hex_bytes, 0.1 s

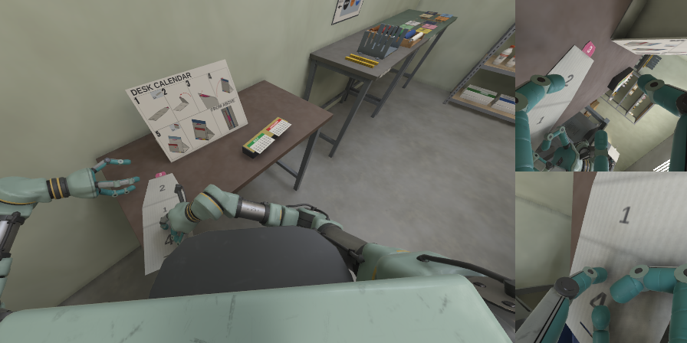R -296 568 198, -76 65 -5, 64 76 4, 9, tips 0 0 146, 17 9 109, -16 9 108. L -441 496 348, 68 47 57, -37 -44 81, 92, tips 0 54 147, 47 -27 147, -47 -27 147. Base. Camera 585, 0 80 60, 100 0 0

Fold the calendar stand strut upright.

807813806800800800EE88008008008008008008008008007FE8068038008008005B9800800800800800800800800800800800800
